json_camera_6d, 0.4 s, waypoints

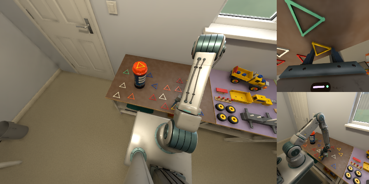R 335 143 815, -27 69 67, 72 61 -34, 56. Base. Camera 1538, 0 -49 -87
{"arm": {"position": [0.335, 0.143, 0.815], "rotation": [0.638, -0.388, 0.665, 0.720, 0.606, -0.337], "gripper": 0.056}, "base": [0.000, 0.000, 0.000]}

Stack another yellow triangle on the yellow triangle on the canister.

{"arm": {"position": [0.328, 0.122, 0.789], "rotation": [0.620, -0.403, 0.673, 0.738, 0.589, -0.328], "gripper": 0.046}, "base": [0.000, 0.000, 0.000]}
